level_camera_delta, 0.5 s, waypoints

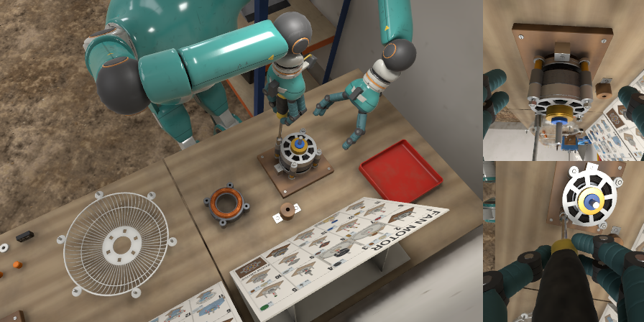R 76 685 492, 0 100 0, 69 0 -72, 15, tips 0 -17 145, 12 15 146, -12 16 146. L 223 804 525, -50 82 -28, 48 -1 -88, 105, tips 0 61 146, 12 -60 147, -12 -61 147. Base. Camera 930, -2 88 47, 100 3 0

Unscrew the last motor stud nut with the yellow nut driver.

R501500499500365500485t500521490i500484493m500483493 L500500500500500500501t500501500i500500500m500500500 B500500500
